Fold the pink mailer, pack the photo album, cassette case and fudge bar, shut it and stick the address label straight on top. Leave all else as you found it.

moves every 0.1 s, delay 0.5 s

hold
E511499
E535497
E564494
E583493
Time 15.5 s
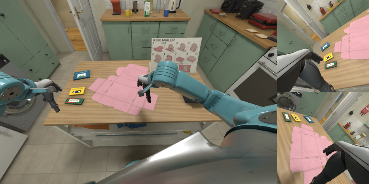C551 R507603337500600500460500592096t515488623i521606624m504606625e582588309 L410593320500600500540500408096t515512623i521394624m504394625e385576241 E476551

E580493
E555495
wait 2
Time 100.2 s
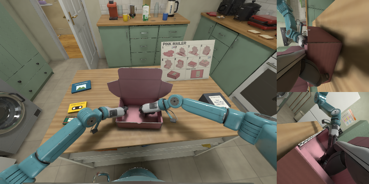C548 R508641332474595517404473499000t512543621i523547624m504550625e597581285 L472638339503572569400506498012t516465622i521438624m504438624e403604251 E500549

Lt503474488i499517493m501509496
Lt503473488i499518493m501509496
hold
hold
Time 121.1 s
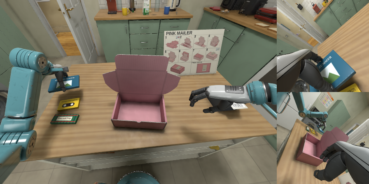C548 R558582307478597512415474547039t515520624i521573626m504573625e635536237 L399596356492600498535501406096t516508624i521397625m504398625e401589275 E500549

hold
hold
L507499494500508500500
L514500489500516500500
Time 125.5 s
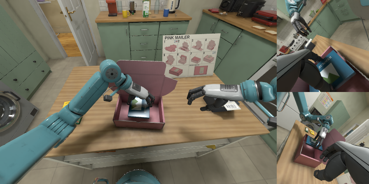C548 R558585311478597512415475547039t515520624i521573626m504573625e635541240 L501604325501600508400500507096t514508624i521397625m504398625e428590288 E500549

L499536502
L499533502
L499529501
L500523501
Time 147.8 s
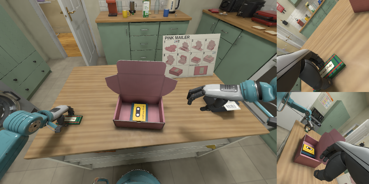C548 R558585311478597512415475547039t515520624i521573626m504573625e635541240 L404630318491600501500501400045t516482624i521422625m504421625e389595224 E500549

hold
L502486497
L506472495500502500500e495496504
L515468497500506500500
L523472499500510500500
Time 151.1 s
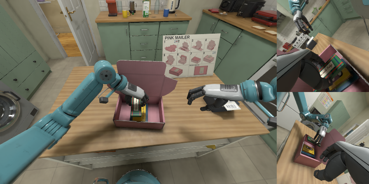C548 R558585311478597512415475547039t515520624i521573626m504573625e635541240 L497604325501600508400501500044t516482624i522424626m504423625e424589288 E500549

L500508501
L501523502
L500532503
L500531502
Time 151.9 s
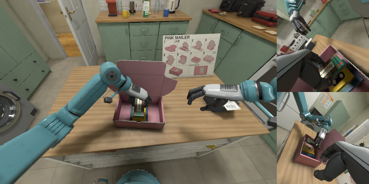C548 R558585311478597512415475547039t515520624i521573626m504573625e635541240 L501608326502600509400501506044t516482624i522424626m504423625e425590288 E500549

L500501500t501484497i499511498m500505499
Lt500499500i501500500m499500500
Lt500501500i501499500m500499500
Lt500501500i501499500m500498500
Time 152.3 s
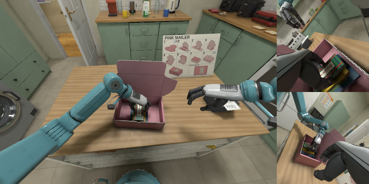C548 R558585311478597512415475547039t515520624i521573626m504573625e635541240 L501619327502600509400501506044t516482624i522424626m504423625e425594284 E500549

Lt500501500i501498500m500498500
Lt500502500i500498500m500497500
Lt500508500i500493500m500494500
Lt500506500i500495500m500496500
Lt499503500i500498500m500499500
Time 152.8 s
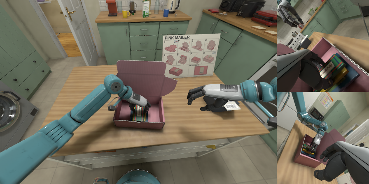C548 R558585311478597512415475547039t515520624i521573626m504573625e635541240 L501621327502600509400501506048t516485625i521422626m504422625e425594283 E500549

hold
Lt499503500i499497500m501497500
hold
Li500497500
hold
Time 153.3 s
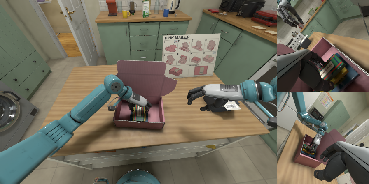C548 R558585311478597512415475547039t515520624i521573626m504573625e635541240 L501621327502600509400501506060t515491625i522416626m504417625e425594283 E500549

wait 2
L500479497
L498459494t500503500i500497500m500497500
L488453493500497499500
L476461493499494497500t500503500i500497500m500496500
L465474495499491496500t500504500i500496500m500495500e474501489
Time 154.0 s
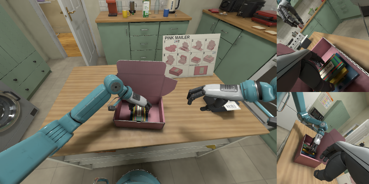C548 R558585311478597512415475547039t515520624i521573626m504573625e635541240 L501621327502600509400501506066t515494625i521413626m504413625e425594283 E500549

L459487497499489495500
L457495499499488495500t500507500i500494500m500494500
L456497500499488495500t500504500i500497500m500497500
L456498501499488495500t500507500i500493500m500493500
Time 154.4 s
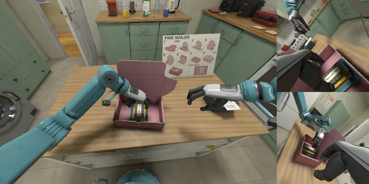C548 R558585311478597512415474547039t515520624i521573626m504573625e635541240 L498606325503600509400502503070t515496625i521410626m504411625e423591286 E500549

L457497503499488495500t500504500i500496500m500496500
L457497506499488495500t501507499i500493499m500492500
L458496507499488495500t501503499i500497499m500496500
L458496508499487495500t500507497i500493497m500492498e480498476
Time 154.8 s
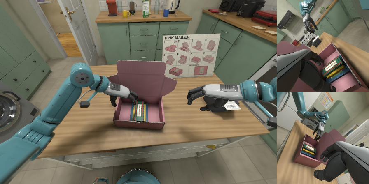C548 R558585311478597512415474547039t515520624i521573626m504573625e635541240 L483601324508599509401509489080t515500625i521406626m504406625e410592279 E500549

L458495509500487495500t500502500i500499500m500499500
L457495510500488495500t500506497i500494497m500494498
L460495509500489495500t500506497i500494497m500494497
L475497505500493497500i500495497
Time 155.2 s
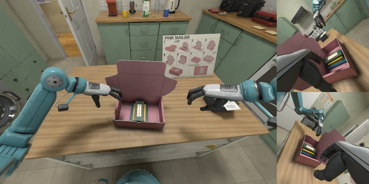C548 R558585311478597512415474547039t515520624i521573626m504573625e635541240 L463599325515598510406517470096t515509624i522397625m504397626e397592268 E500549

Li500493496
hold
hold
hold
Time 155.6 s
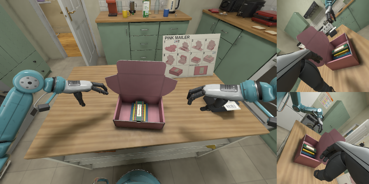C548 R558585311478597512415474547039t515520624i521573626m504573625e635541240 L445597329521597513415524453096t515514622i522393624m504392624e389590259 E500549

Lt505497501i500494497
Lt534476504i501489494m500494499
Lt557444492i503476484m500481495
Lt553416471i505471477m500472490
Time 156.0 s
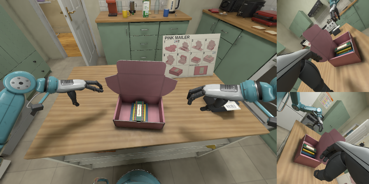C548 R558585311478597512415475547039t515520624i521573626m504573625e635541240 L441596330522597514417526450096t515518620i521390622m504387622e387589255 E500549

Lt515408455i505475478m500468482
Lt485431462i503488488
Lt478463478i501495494
Lt489488494i500500499
Lt496498500i499515509m500509508
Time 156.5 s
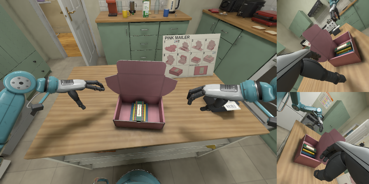C548 R558585311478597512415475547039t515520624i521573626m504573625e635541240 L441596330522597514417526450096t550495623i522380618m504379620e387589256 E500549

Lt501502502i498539511m500534517
Lt502504503i497550504m501556512
Lt504504502i498538495m501552500
hold
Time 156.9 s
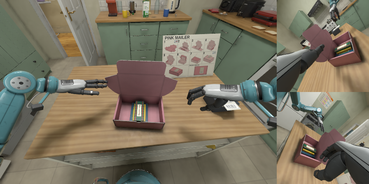C548 R558585311478597512415475547039t515520624i521573626m504573625e635541240 L441596330522597514417526450031t562400575i526360601m504347603e387589256 E500549

Lt501501501i500508496
Lt501502501i500504497m500505497
hold
Rt505502501i500505500m500501500 Lt500501501
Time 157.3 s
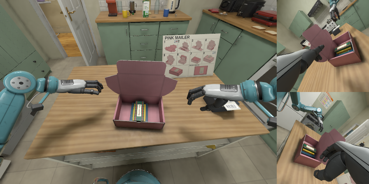C548 R558585311478597512415475547039t515520624i521573626m504573625e635541240 L441596330522597514417526450000t563402578i524406611m505395619e387589256 E500549

Rt529516498i501522499m500512502
Rt548537485i503544491m500532502
Rt546555468i505558475m500564488
Rt519562457m500562477
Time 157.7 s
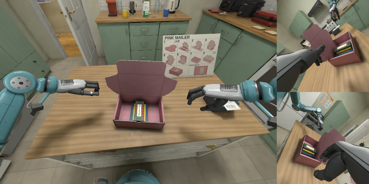C548 R558585311478597512415475547039t515520624i521573626m504573625e635541240 L441596330522597514417526450000t564403579i523419605m505414612e387589256 E500549

Rt491552461i502521485m500536481
Rt484529478i501509491m500512490
Rt489512492i500506494m500508493
Rt495503499i500504496
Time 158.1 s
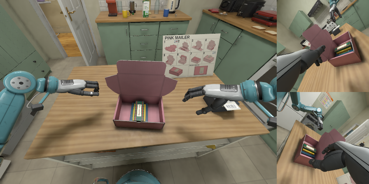C548 R558585311478597512415475547044t555543618i523607622m504597629e635541240 L441596330522597514417526450000t564404580i523420605m505415611e387589256 E500549

R500497500t498501501m500504496 L499498500e498495500
R500490500m500502498e500494499 L500490500e492482498
R500481499m500502497e499490498 L500481500e488469497
R500477499t501500500e499490498 L500476499e489464497
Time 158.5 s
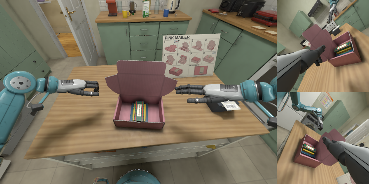C548 R558585311478597512415475547027t559602574i527641600m504647608e635541240 L441596330522597514417526450000t564404580i523420605m505415611e387589256 E500549

R500479500t500500499m500500499e499492499 L500478500e492466497
R500483501m500499501e498495499 L500484501e494470496
R500492501t497501500e498501500 L500493501e495480497
Rt494502501e499504500 L500499500
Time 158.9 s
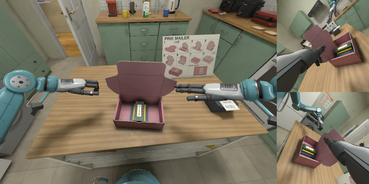C548 R558584311478597512415474547030t556604575i527644597m504654602e635542241 L441595331522597514417526450000t564404580i523420605m505416611e385588256 E500549

Rt498501501
Rt501500500
Rt501500500
Rt498501500
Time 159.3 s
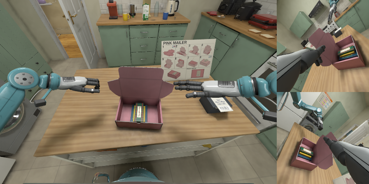C548 R558585315478597512415474547031t557603574i527644597m504654601e634547244 L441596335521597514417526450000t564404580i523420605m505416611e382583259 E500549

R499500505500501502500t498501500 L500500500498498499500
R498499519501502507500 L501501500493493496500
R495498531502503512500 L502502500489489494500
R492497536503503514500t499500500 L502503501488487493500
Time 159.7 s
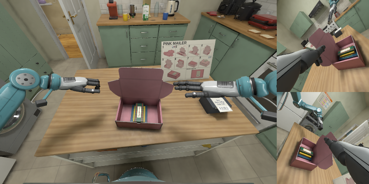C548 R558585315478597512415475547030t555604575i527644597m504654602e634549244 L441597334522597514417526450000t564404580i523420605m505416611e381581258 E500549

R488496536502503513500t501500500 L502503500488487493500
R481494533501503510500t502499500 L501503500488487494500
R474494528499502507500t503499500 L501502500488487494500
R468493523498502505500t501500500 L502502500488487493500
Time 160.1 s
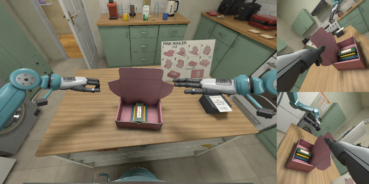C548 R557585320471595514418468548029t553605575i527644597m504654602e633552246 L441597334524597509422525443000t564404580i523420605m505416611e381581258 E500549

R466492520497501504500 L502503500489487493500
R465492518496501504500t501500500 L501503500489487493500
R464493518496501503500 L501503499488487494500
R464495518496501503500 L502503499488487494500
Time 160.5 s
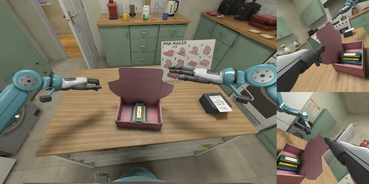C548 R550583335456588516427455550030t555604574i527644597m504654602e626567256 L442598334533594497436520425000t564404580i523420605m505416611e381582258 E500549

R466497516497500502500 L502503499488487493500
R471501513498500502500t498501500 L502503500488487493500
R476504510 L501503500488487494500
R480507508 L501503499489487494500
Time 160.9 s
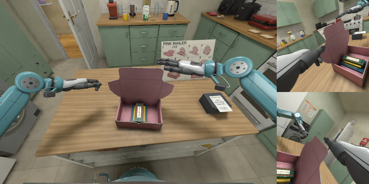C548 R535579343451587512430453554030t556604574i527644597m504654602e617574270 L443599334544589489454511412000t564404580i523420605m505416611e382583257 E500549

R480509508t501500500 L501503498489487493500
R480511507 L502503499488487493500
R483509506 L502503499490489494500
R491505503t499500500 L501502499494494497500
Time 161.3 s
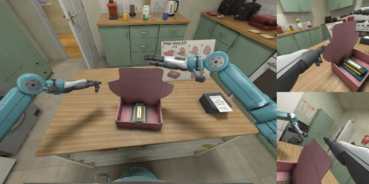C548 R522579349449586508431454556030t556604574i527644597m504654602e606576281 L445600333554582482472498404000t564404580i523420605m505416611e383584256 E500549

Rt498501500
Rt499500500
hold
R500500499
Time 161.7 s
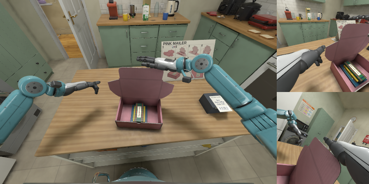C548 R514582352449586508431454556030t557604574i527644597m504654602e600578285 L446601333564574481488485402000t564404580i523420605m505416611e383586255 E500549

R499502489501500500500
R499505476502500500500
R499509472507500499500e517507480
R499512475512500499500
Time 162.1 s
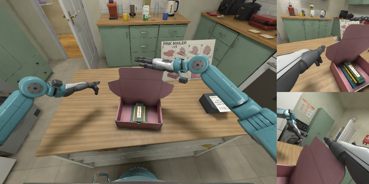C548 R512584353449585509432453556030t555604574i527644597m504654602e598579286 L446601332567571480493480402000t564404580i523420605m505416611e383586255 E500549

R498515481516500499500
R499518485518500499500
R499524488518500498500
R500531489518500498500i500496504 L500500501
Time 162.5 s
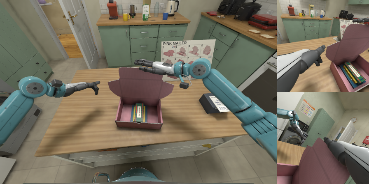C548 R512585347449585511432452555031t556603574i527644597m504654602e600580283 L446601332567571480492480402000t564404580i523420605m505416611e383586255 E500549

R500539494517500497500i500495506m500497503
R501546502516501496500m500497504
R501540510517501497500i500494508m500495506
R502529511517500497500i500495506
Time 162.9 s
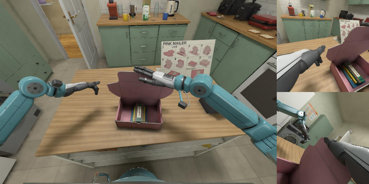C548 R511590340449580532432440542033t556603574i527647592m504655600e606585273 L446601332567571480492480402000t564404580i523420605m505416611e383586255 E500549

R511508502506500498500i500494506m500498503 L501499502500499498500
R523487492491501499500m499500500 L502498506500497494500
R529477486482502500500i500496505m500501499 L504498507500496492500
R529477486481502502500i500496505 L504498507501495492500
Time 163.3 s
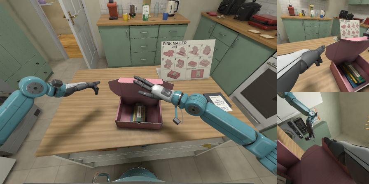C548 R511602338450569553431432524032t556603574i527646594m505654600e607590263 L446601332567571480492480402000t564404580i523420605m505416611e383586255 E500549

R526482489481503503500i500497503m500501499 L504498508501495493500
R524485493482505504500i500499501 L504498508500495493500
R522489495483506505500 L504498507500496492500
R521491496483507505500i500502498 L504498507500496492500
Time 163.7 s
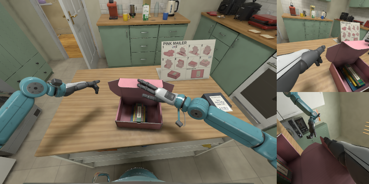C548 R517602337452568554430432523029t556603574i527641598m504652603e612586262 L447600334571568482494481402000t564404580i523420605m505416611e384587255 E500549

R521493497483507505500i500503496 L504498507500496492500
R521494498483507505500i500504496 L504498508500495492500
R520494498483507505500 L504498507500495492500
R520495498483507505500 L504498507501496493500
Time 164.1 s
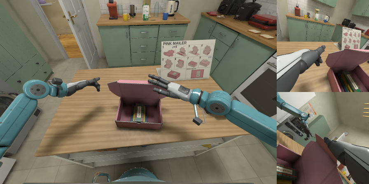C548 R528595332450578537436438545028t556603574i527639601m504653602e620578257 L449599337579560488499481402000t564404580i523420605m505416611e386590254 E500549

R519495499484507506500 L504498507500496493500
R518496500484507507500 L504498508500495492500
R516497502485508508500 L504498508500495492500
R514497504486508509500 L504498507500496493500
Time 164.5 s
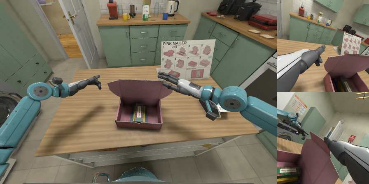C548 R536592330447582522446447565030t556603574i527643597m504653602e625571254 L451598341586550493503481402000t564404580i523420605m505416611e389593254 E500549

R511498506487508511500 L504498507500496493500
R509499507488508512500 L505499507501495492500
R507501508489508513500 L505499507501495492500
R505500509491508514500 L504498507500496492500
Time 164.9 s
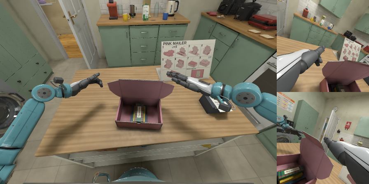C548 R544590330441580509458460582030t556603574i527644597m504653602e629565251 L452597344592540499507481402000t564404580i523420605m505416611e392596253 E500549

R502501510492509514500 L504498508500496492500
R500502511492509515500 L505498508500496493500
R499503511493508515500 L505498507500495493500
R499503512494508515500 L505498507500495492500
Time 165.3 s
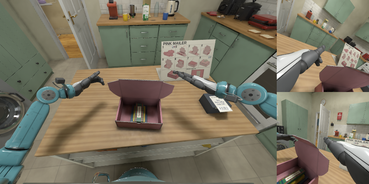C548 R548589332429571502474471592030t556603574i527644597m504653602e630563249 L455596347595529505511481402000t564404580i523420605m505416611e396599253 E500549

R498502512494509516500 L504498507500496492500
R497502512494509516500 L504498507500496492500
R497503512494509516500 L505498507501495492500
R497504512494509515500 L505499507500495492500
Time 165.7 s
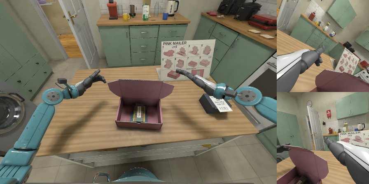C548 R548589336416554504491479597030t556603574i527644597m504653602e628566249 L456594351598519511514479403000t564404580i523420605m505416611e400602253 E500549

R497503512494509515500 L505498507500496493500
R496502512494509516500 L505498508500496493500
R496503512494509516500 L506498508500495492500
R496503512494509516500 L506498507500495492500
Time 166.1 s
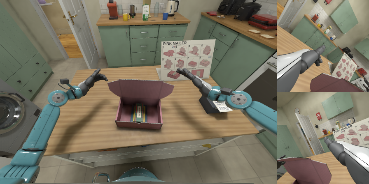C548 R547589342407534511507488599030t556603574i527644597m504653602e625573249 L458593354598507517518477404000t564404580i523420605m505416611e405604253 E500549

R496502512495509516500 L506498507500496492500
R495503513494509515500 L507498508501496493500
R493503513494509515500 L509498508501495493500
R493502513494509515500 L510498508500495493500
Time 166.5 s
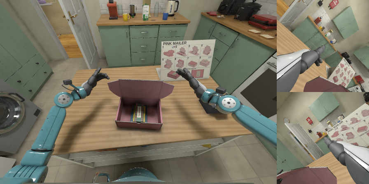C548 R545589347403514521521500598030t556603574i527644597m504653602e622579250 L461592357597497523522475406000t564404580i523420605m505416611e410607253 E500549

R485503513495508514500 L515499507500497494500
R477502514496507512500 L520499506500498496500
R481501511497504508500 L516500504e508501504
R492500505
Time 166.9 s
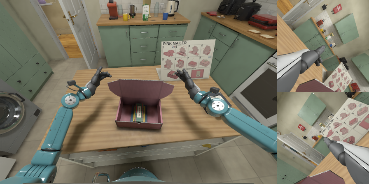C548 R544590353406494533532514594030t556603574i527644597m504653602e618583253 L463590361595486529525474407000t564404580i523420605m505416611e416609253 E500549

R498500500
hold
hold
Ri500498501
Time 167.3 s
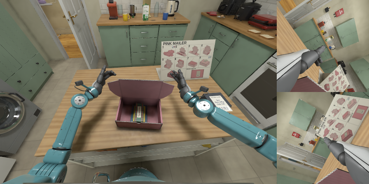C548 R537590359413479544538527588030t556603574i527644597m504653602e613586259 L470590364592479533527471408000t564404580i523420605m505416611e424611255 E500549

Rt501499501i499486510m500493506
Rt504497502i497463516m500471516
Rt507494504i497450507m500447514
Rt507494503i498456497m500445502
Rt505496502i499476494m500465495
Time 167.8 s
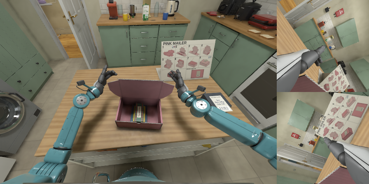C548 R536590359413478544538528588030t556603574i527644597m504653602e612587261 L471590364592479533527471408000t564404580i523420605m505416611e424610255 E500549

Ri499490496
Rt501498502m500494497
hold
Le493498501
